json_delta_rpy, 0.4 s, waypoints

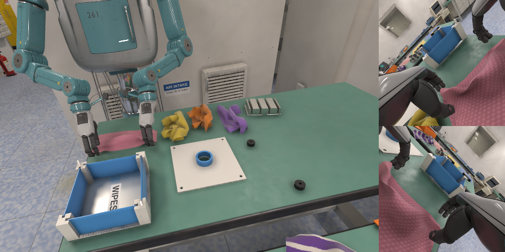R 463 -96 27, 0 0 -100, 100 8 0, 47, tips 15 16 125, 21 78 125, 4 77 126. L 461 100 26, 0 0 -100, -100 7 0, 47, tips 15 -15 125, 21 -78 126, 4 -77 125. Base. Camera 1102 175 503, -81 10 -57, 18 98 -8

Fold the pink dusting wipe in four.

{"right": {"position": {"x": 22.0, "y": -6.9, "z": 22.0}, "rotation": {"roll": 0.0, "pitch": 0.1, "yaw": 0.0}, "thumb": {"thumb_x": 0.1, "thumb_y": -0.5, "thumb_z": -0.7}, "index": {"index_x": 0.4, "index_y": 0.3, "index_z": 0.0}, "middle": {"middle_x": -0.1, "middle_y": 0.7, "middle_z": 0.3}}, "left": {"position": {"x": 23.0, "y": 6.4, "z": 22.7}, "rotation": {"roll": 0.4, "pitch": -0.3, "yaw": 0.2}, "thumb": {"thumb_x": 0.1, "thumb_y": -0.1, "thumb_z": 0.0}, "index": {"index_x": 0.0, "index_y": -0.1, "index_z": 0.0}, "middle": {"middle_x": 0.1, "middle_y": 0.3, "middle_z": 0.1}}}
